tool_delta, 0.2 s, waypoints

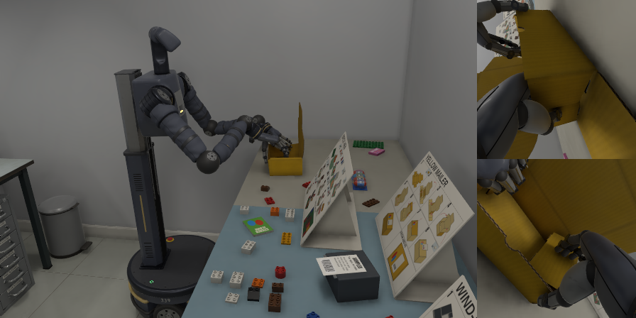R 142 650 1700, 20 96 -21, 97 -16 17, 78, tips 15 0 125, 21 93 125, 4 94 126, -13 95 122, -27 93 108. L 217 681 1884, 80 59 -8, 9 2 100, 0, tips 12 -46 121, 20 -57 125, 4 -57 125, -12 -56 122, -28 -54 109. Base. Camera 726, -2 36 93, 100 5 0

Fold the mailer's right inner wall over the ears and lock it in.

R500499505501500500508t500496500i500505500m500507500r500506500l500505497 L515502512499503501500t509468480i500523489m501512494r501505498l500500500 B500500500
